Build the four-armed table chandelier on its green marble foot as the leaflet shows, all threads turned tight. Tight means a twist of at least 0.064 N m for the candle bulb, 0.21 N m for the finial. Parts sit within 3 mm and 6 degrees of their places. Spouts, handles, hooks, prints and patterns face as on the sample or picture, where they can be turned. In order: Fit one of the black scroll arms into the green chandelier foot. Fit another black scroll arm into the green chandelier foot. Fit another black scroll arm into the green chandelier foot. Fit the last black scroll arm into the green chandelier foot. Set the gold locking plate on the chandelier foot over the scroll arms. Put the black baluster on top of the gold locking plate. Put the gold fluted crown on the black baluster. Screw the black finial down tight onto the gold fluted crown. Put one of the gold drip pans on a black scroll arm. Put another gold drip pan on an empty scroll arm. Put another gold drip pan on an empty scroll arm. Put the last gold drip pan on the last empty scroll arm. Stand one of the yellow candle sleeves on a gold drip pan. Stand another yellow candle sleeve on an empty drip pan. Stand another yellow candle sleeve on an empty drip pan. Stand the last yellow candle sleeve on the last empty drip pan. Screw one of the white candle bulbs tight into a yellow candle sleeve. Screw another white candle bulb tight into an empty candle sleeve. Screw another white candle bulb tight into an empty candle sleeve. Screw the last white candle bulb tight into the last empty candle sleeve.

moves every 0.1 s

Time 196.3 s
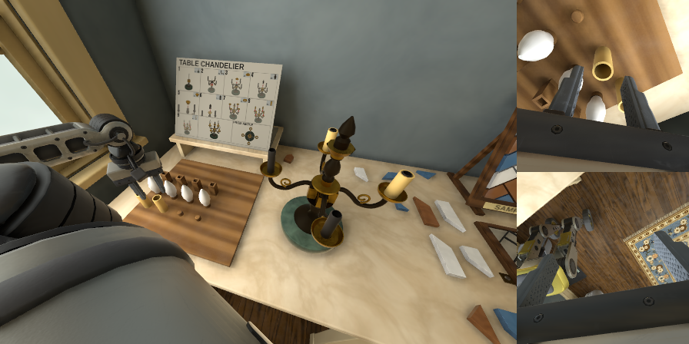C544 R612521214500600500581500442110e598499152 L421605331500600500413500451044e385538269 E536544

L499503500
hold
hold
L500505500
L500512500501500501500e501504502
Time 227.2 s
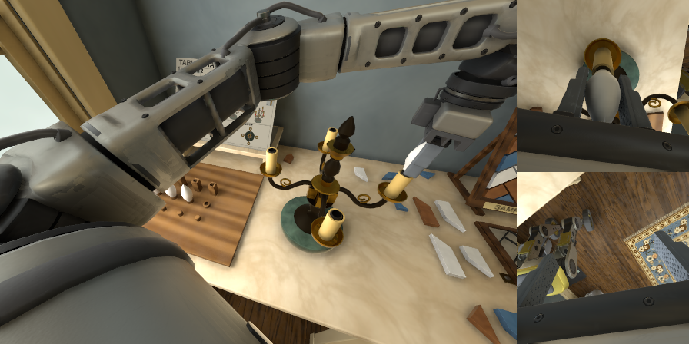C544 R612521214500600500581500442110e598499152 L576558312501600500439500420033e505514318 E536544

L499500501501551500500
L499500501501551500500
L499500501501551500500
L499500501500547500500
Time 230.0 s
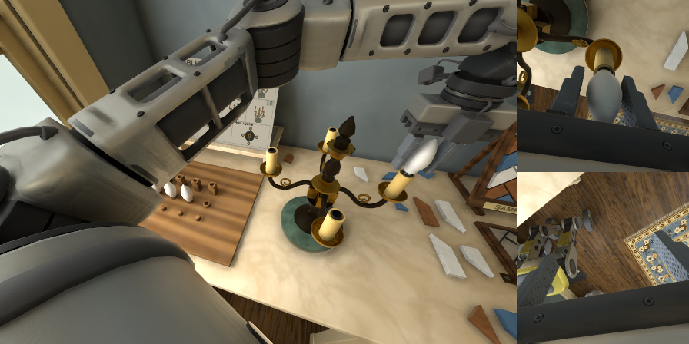C544 R612521214500600500581500442110e598499152 L576558312500600501599500488042e504509317 E536544

L500500500500450500500
L500500500500453499500
L500500499500471499500
L500500500499490500500
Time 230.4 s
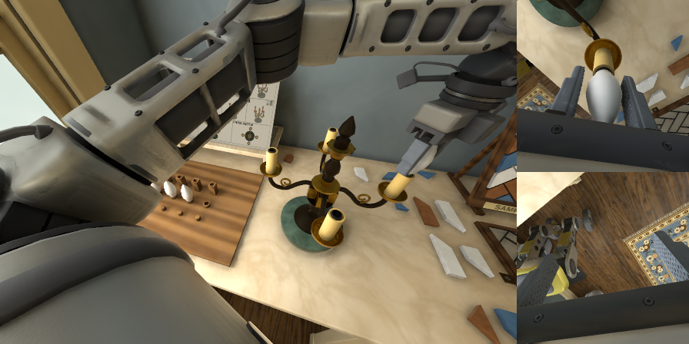C544 R612521214500600500581500442110e598499152 L576558312501600500591499541042e504507317 E536544

hold
hold
L500500500501512500486
L500500500501525500500
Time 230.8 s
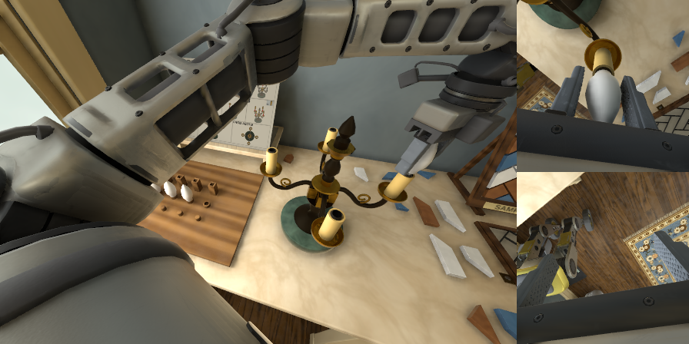C544 R612521214500600500581500442110e598499152 L576558312500600500594500535042e504508317 E536544

L500500500500538500500
L499500500500549501500
L499500500500553500500
L499500500500553500495
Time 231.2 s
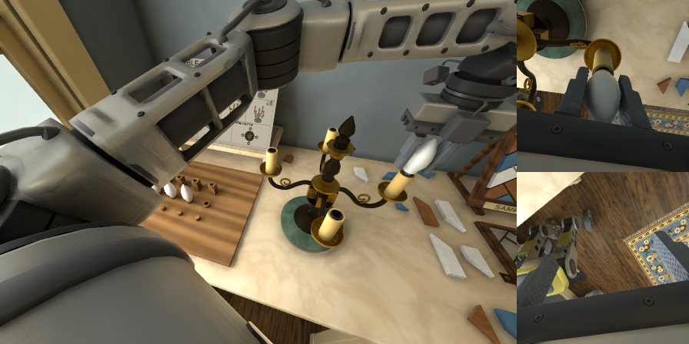C544 R612521214500600500581500442110e598499152 L576558312501600500591500458033e504510317 E536544

L499500500501553501500
L499500500501554501500
L499500500500554500500
L499500500500554500500
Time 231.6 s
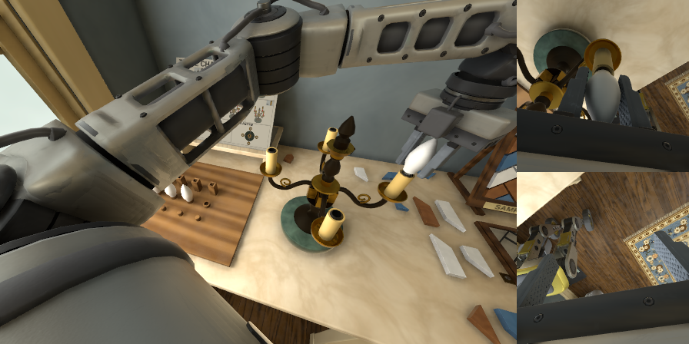C544 R612521214500600500581500442110e598499152 L576558312501600500531500405033e504512318 E536544

L499500501501553500500
L499500501501553500500
L498500501501554500500
L498501501501554500500
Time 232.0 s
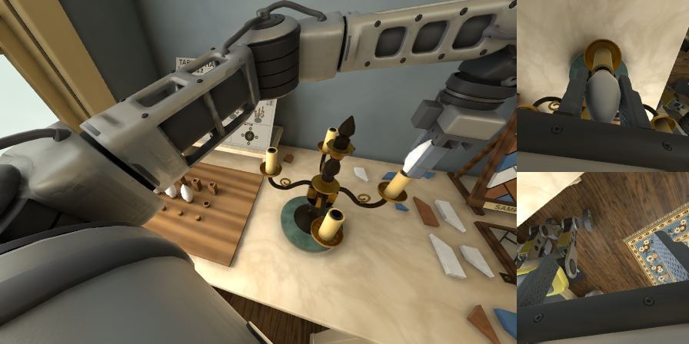C544 R612521214500600500581500442110e598499152 L576558312501600500452500412033e504514318 E536544

L499501501501553500500
L499501502501553500500
L499501502501554500500
L499501502501554500500
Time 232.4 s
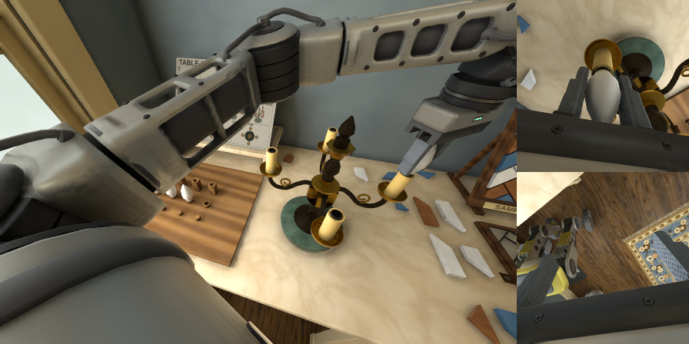C544 R612521214500600500581500442110e598499152 L576558312501600500403501475033e505515319 E536544

L499500502501553500500
L499500502500553500500
L499500501500554500500
L499500501501550500500
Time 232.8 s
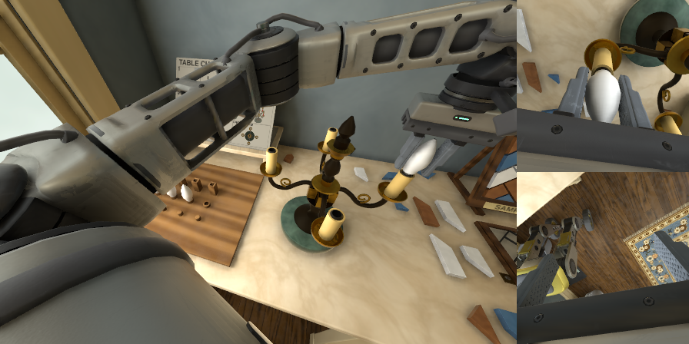C544 R612521214500600500581500442110e598499152 L576558312501600500416501554033e505517319 E536544

L500500501501530500500
L500500501500510500500
hold
hold
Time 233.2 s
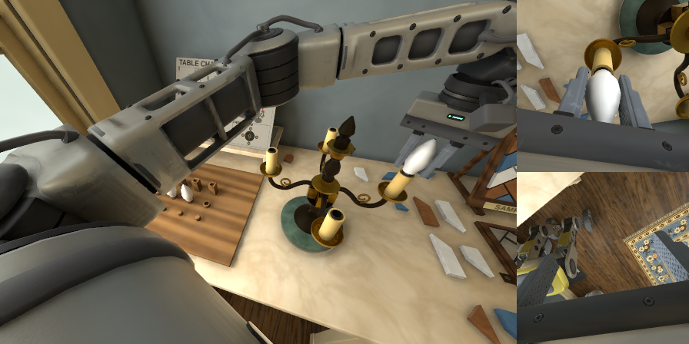C544 R612521214500600500581500442110e598499152 L576558312501600500426501568033e505517319 E536544

L500500501500488500510
L500500501500475500509
L500500501500462500500
L500500500500452500500
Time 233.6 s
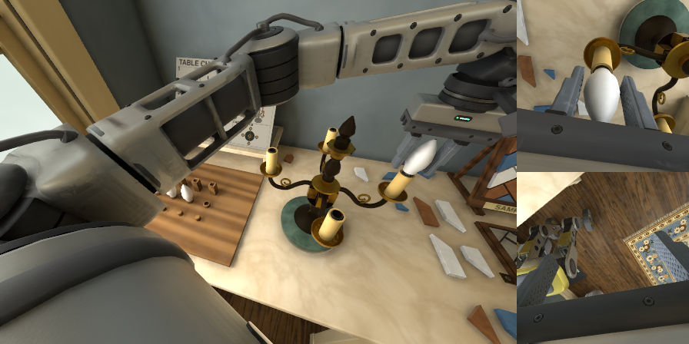C544 R612521214500600500581500442110e598499152 L576558312501600500404501529042e505517319 E536544

L500500499500447500500
L500500499499446500500e499494499
L500500500499447500500
L500500501500447500500
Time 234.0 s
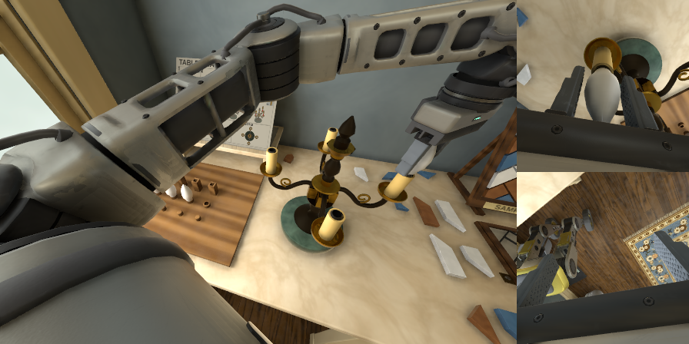C544 R612521214500600500581500442110e598499152 L576558312500600500409500459042e505514318 E536544

L500500500500446500500
L500500499500446500500
L500500500500447500500
L500500500500447499500
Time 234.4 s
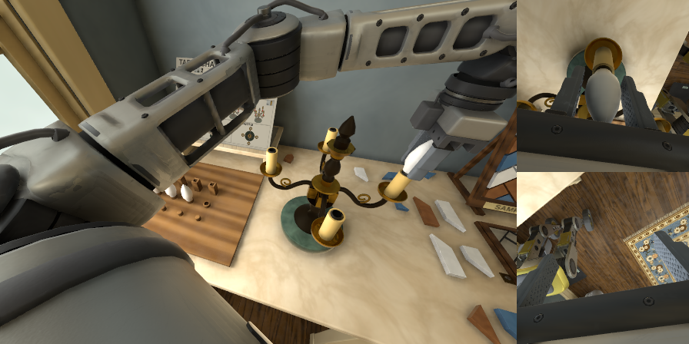C544 R612521214500600500581500442110e598499152 L576558312500600500477501403042e505513318 E536544

L500500500500446499500
L500500500500446500500
L500500500500447500500
L500500500500447500500
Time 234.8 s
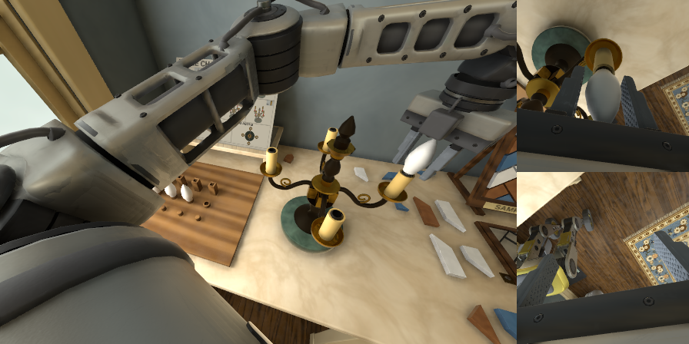C544 R612521214500600500581500442110e598499152 L576559312500600501555501417042e504512318 E536544

L499500500499447500500
L500500500499447500500
L500500500500446500500
L500500500500446500500
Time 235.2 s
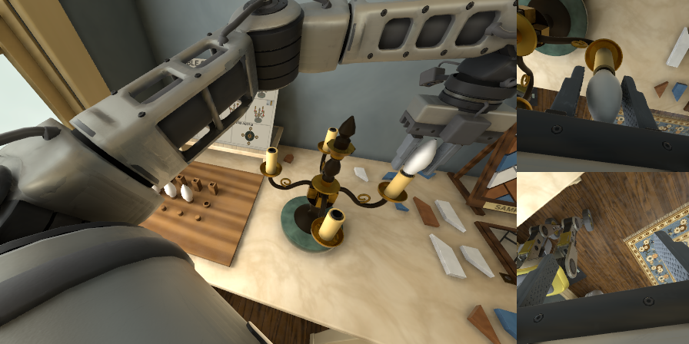C544 R612521214500600500581500442110e598499152 L576559312500600500597500474042e504510317 E536544

L500499500500447500500
L500499500500450500500
L500500500500469500500
hold
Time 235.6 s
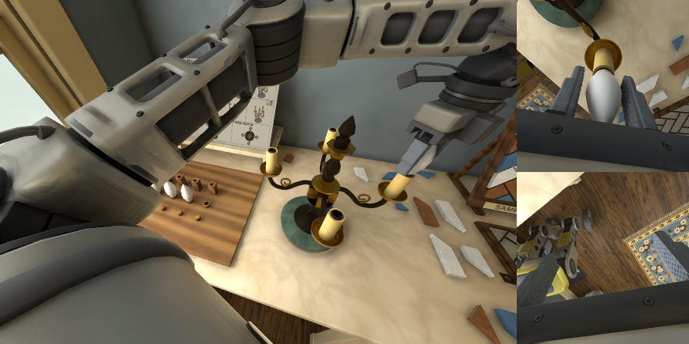C544 R612521214500600500581500442110e598499152 L576558312500600500591500540042e504508317 E536544

L500500500500499500500
hold
L500500500500502500486
L500500500500512500500
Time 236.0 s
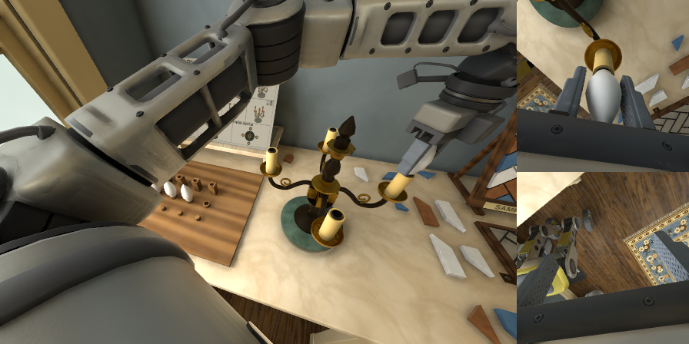C544 R612521214500600500581500442110e598499152 L576558312500600500593500537033e504508317 E536544

L500501500500524500500
L500501500500537500500
L499501500500548500500
L499501500500553500495
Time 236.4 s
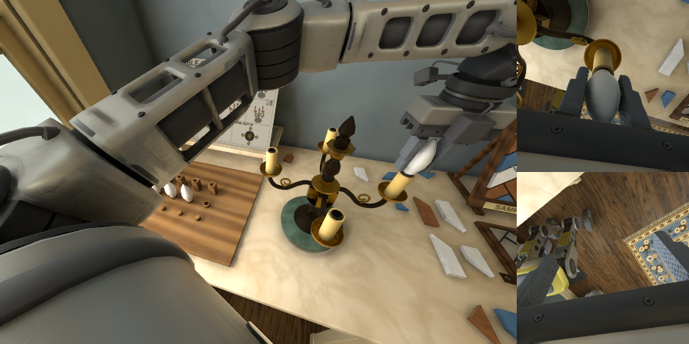C544 R612521214500600500581500442110e598499152 L576558312500600500597500477033e504510317 E536544

L499501500500554500500
L499501500500554500500
L499501500501553500500
L499501500501553500500
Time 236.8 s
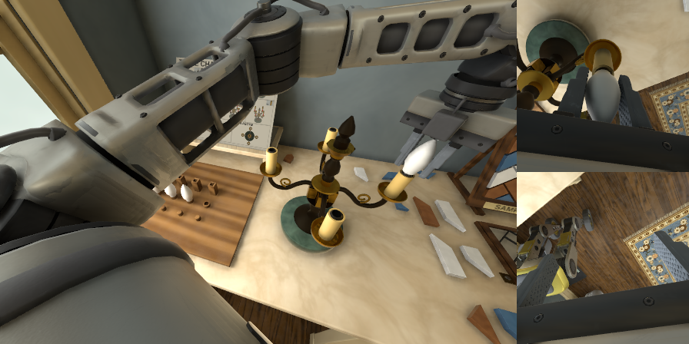C544 R612521214500600500581500442110e598499152 L576558312501600501550500413033e504512318 E536544

L498501500500554501500
L498501501500554501500
L498501501501554500500
L498501501501553500500
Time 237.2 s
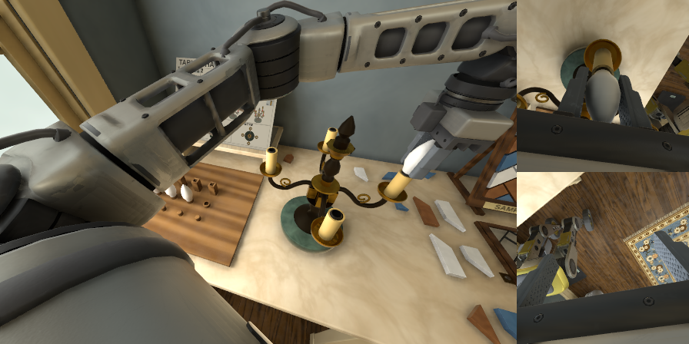C544 R612521214500600500581500442110e598499152 L576559312501600500480500402033e504514318 E536544

L499501501501553500500
L499501501501554500500
L499501501501554500500
L499501502501553500500
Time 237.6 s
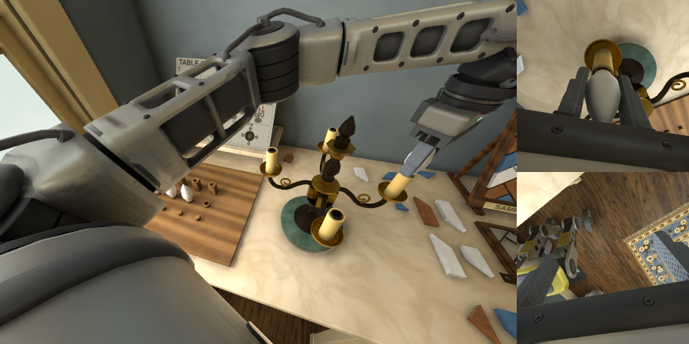C544 R612521214500600500581500442110e598499152 L576559312501600500410501457033e505515319 E536544

L499501502501553500500
L499501502501554500500
L499501502500554500500
L499501501500553500500
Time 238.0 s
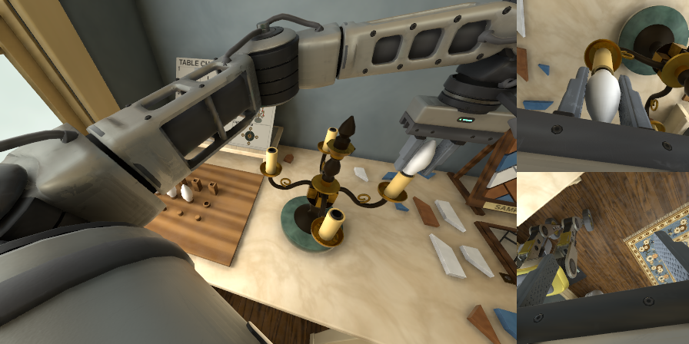C544 R612521214500600500581500442110e598499152 L576559312501600500407501537033e505517319 E536544

L499501501501549500500
L500501501501531500500
L500500501500511500500
hold
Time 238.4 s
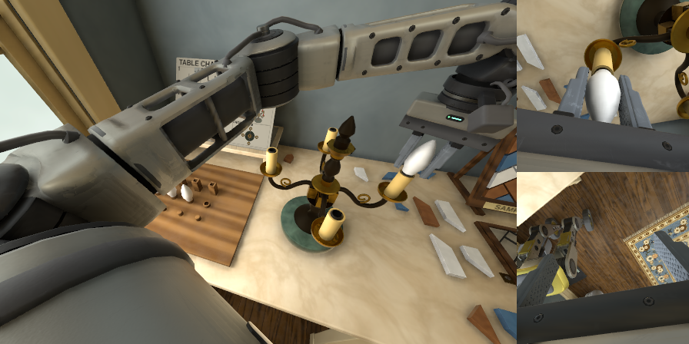C544 R612521214500600500581500442110e598499152 L576559312501600500427501568033e505517319 E536544

hold
L500500501500488500510
L500500501500475500509
L500500501500462500500
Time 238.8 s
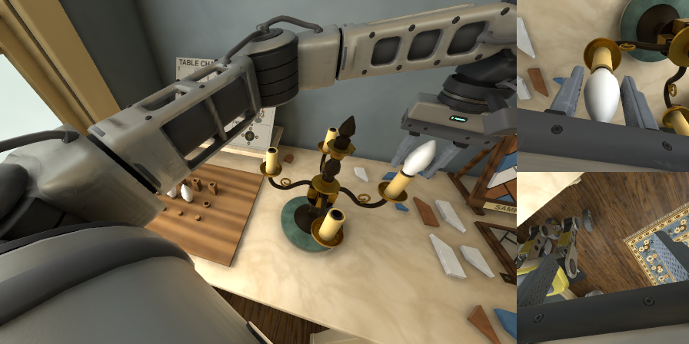C544 R612521214500600500581500442110e598499152 L576559312501600500412501547042e505517319 E536544

L500500500500452500500
L500500499500447500500e499494499
L500500499499446500500
L500500500499447500500
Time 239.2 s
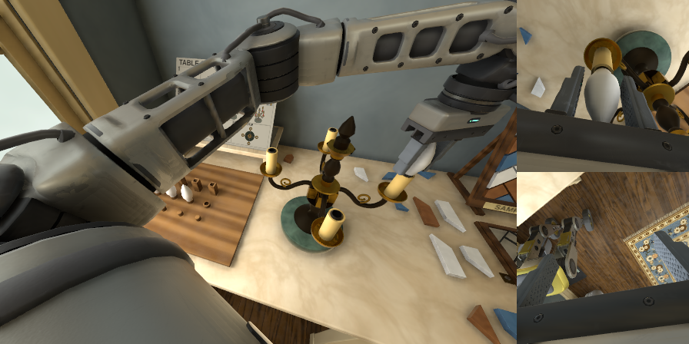C544 R612521214500600500581500442110e598499152 L576559312500600500405501469042e505515319 E536544

L500500500500447500500
L500500500500446500500
L500500500500446500500
L500500500500446500500
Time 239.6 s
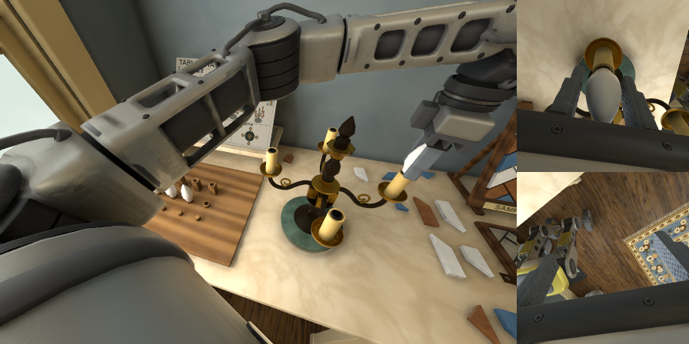C544 R612521214500600500581500442110e598499152 L576559312500600501457500409042e505514318 E536544

L500500500500446499500
L500500500500447499500
L500500500500447500500
L500500500499446500500
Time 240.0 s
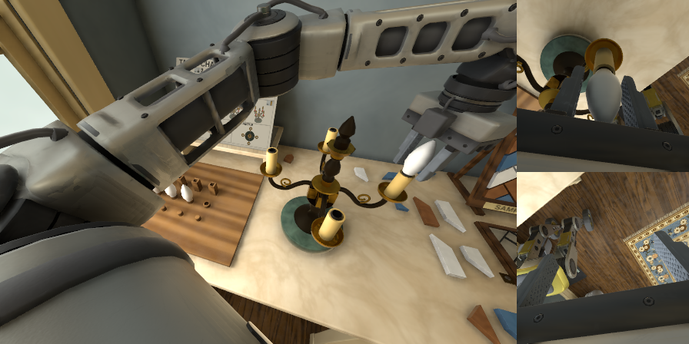C544 R612521214500600500581500442110e598499152 L576559312500600501537501407042e504513318 E536544

L500500500499446500500
L499500500500446500500
L500500500500447500500
L500500500500447500500e499491497
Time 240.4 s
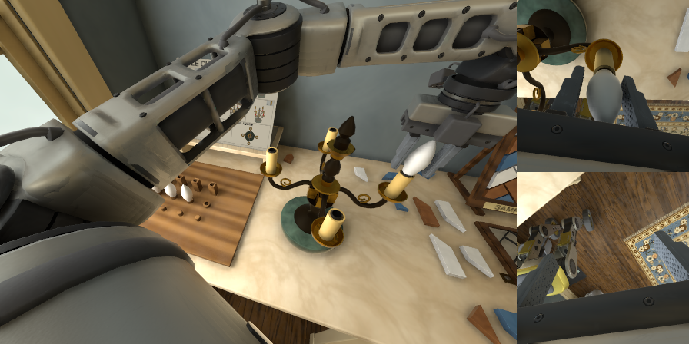C544 R612521214500600500581500442110e598499152 L576559312500600500593500464042e504511318 E536544

L500500500500446500500
L500500500500446500500
L500500500500450500500
L500500500500469500500
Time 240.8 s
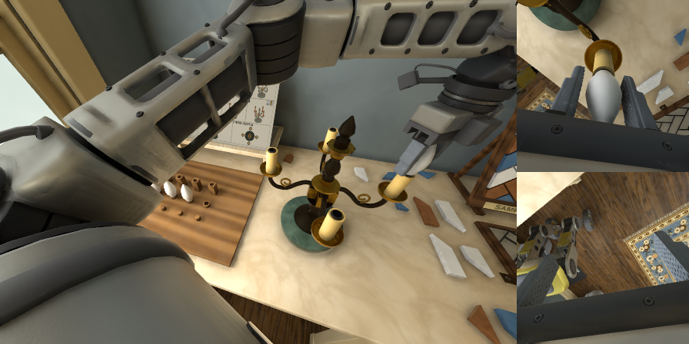C544 R612521214500600500581500442110e598499152 L576559312500600500593500538042e504508316 E536544

hold
hold
hold
L500500500500512500486
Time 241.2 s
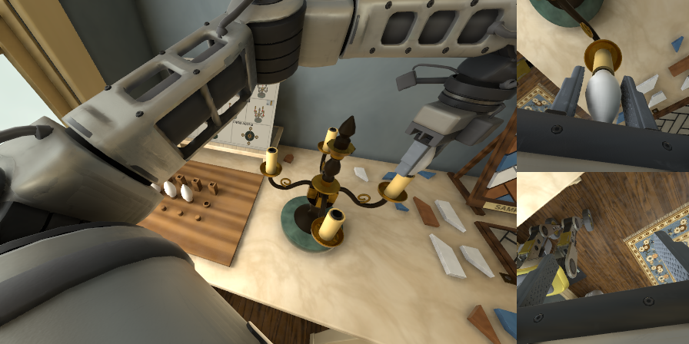C544 R612521214500600500581500442110e598499152 L576559312500600501591500541042e504508316 E536544

L500500500500525500500
L499500500500538500500
L499500500500548500500
L499501500500553501494
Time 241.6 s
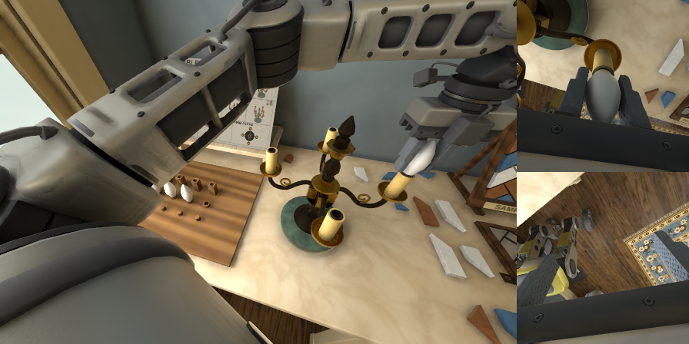C544 R612521214500600500581500442110e598499152 L576559312500600500597500477033e504509317 E536544

L499501500500554501500
L499500500500554500500
L499500500500553500500
L499501500501553500500
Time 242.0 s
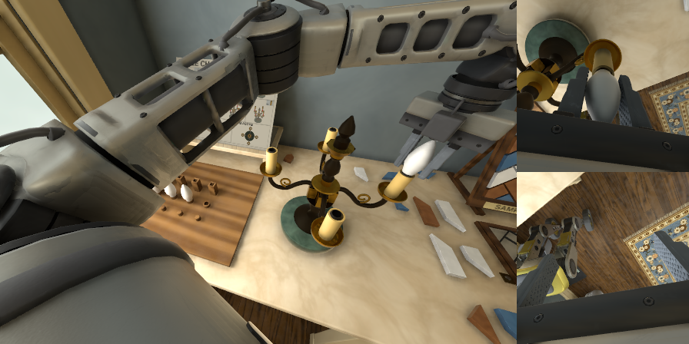C544 R612521214500600500581500442110e598499152 L576559312500600500558500419033e504512318 E536544

L499501501501554500500
L499500501501554501500
L499500501501554501500
L499501501501554500500
